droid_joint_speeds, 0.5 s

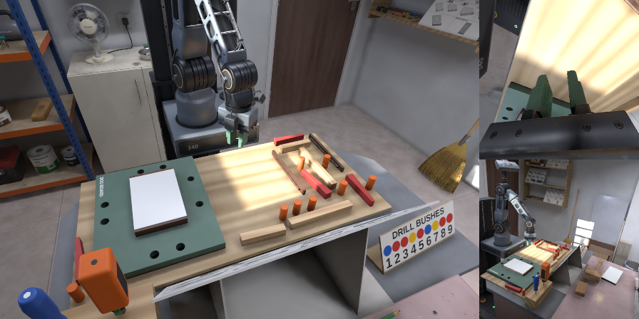R joints -13 -3 143 -1 41 -117, 318 60 963, 0 -1 -100, 75 66 -1, 25. Torso joints 505. Base. Camera 932 -168 1420, -72 28 -63, 35 94 1

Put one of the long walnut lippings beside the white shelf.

[-0.75, 0.42, -0.51, -0.01, 0.08, -0.01, 0.73, 0.000, 0.000, 0.000, 0.000]
